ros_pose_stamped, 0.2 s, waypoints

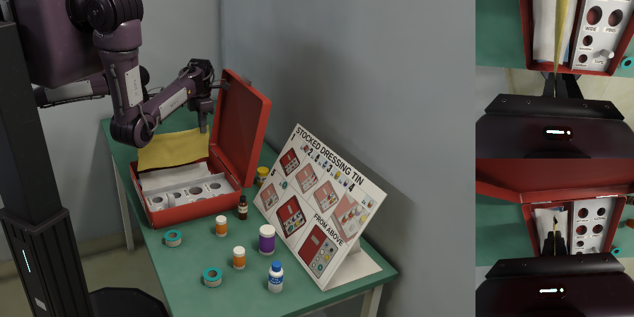R 442 -169 198, 0 0 -100, -55 -83 1, 3. L 274 -55 199, 0 0 -100, -56 -83 0, 3. Base. Camera -621 -988 868, 73 46 -51, 54 -84 0
right_pose: {position: {x: 0.4421, y: -0.1694, z: 0.1977}, orientation: {x: 0.957, y: -0.290, z: -0.001, w: 0.003}}
right_gripper: {position: 0.0028}
left_pose: {position: {x: 0.2744, y: -0.0547, z: 0.1994}, orientation: {x: -0.956, y: 0.294, z: -0.001, w: 0.000}}
left_gripper: {position: 0.0027}
base: {forward: 0.0000, left: 0.0000, turn_left: 0.000}

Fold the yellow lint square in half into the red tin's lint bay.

right_pose: {position: {x: 0.4356, y: -0.1827, z: 0.1842}, orientation: {x: 0.957, y: -0.290, z: -0.001, w: 0.003}}
right_gripper: {position: 0.0045}
left_pose: {position: {x: 0.2679, y: -0.0677, z: 0.1851}, orientation: {x: -0.956, y: 0.294, z: -0.001, w: 0.000}}
left_gripper: {position: 0.0052}
